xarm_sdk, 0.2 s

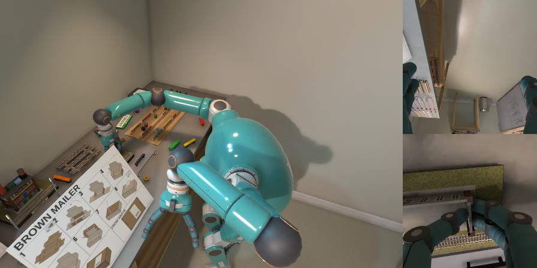R 599 -145 40, -4 -10 -99, -42 -90 11, 1, tips 0 -10 144, 12 8 146, -12 8 146. L 299 381 207, 12 47 -88, -96 27 1, 126, tips 0 75 145, 12 -74 147, -12 -74 147. Base. Camera 273 717 866, -9 -77 -63, -100 6 6
right.set_servo_cartesian([599.5, -145.0, 39.9, 173.8, -0.2, -24.8])
right.set_gripper_position(4)
right.move_thumb(0.0, -9.8, 144.5)
right.move_index(11.5, 7.8, 146.3)
right.move_middle(-11.5, 8.0, 146.2)
left.set_servo_cartesian([299.0, 381.5, 207.5, 179.5, 28.7, -105.7])
left.set_gripper_position(850)
left.move_thumb(0.0, 75.2, 145.4)
left.move_index(11.5, -74.1, 146.5)
left.move_middle(-11.5, -74.1, 146.5)
base.move(0.0, 0.0, 0.0)

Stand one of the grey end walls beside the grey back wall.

right.set_servo_cartesian([599.5, -145.2, 39.2, 173.8, -0.1, -24.8])
right.set_gripper_position(48)
right.move_thumb(0.0, -13.8, 144.5)
right.move_index(11.5, 11.8, 146.3)
right.move_middle(-11.5, 12.0, 146.2)
left.set_servo_cartesian([299.1, 381.5, 207.4, 179.4, 28.7, -105.7])
base.move(0.0, -0.1, 0.0)
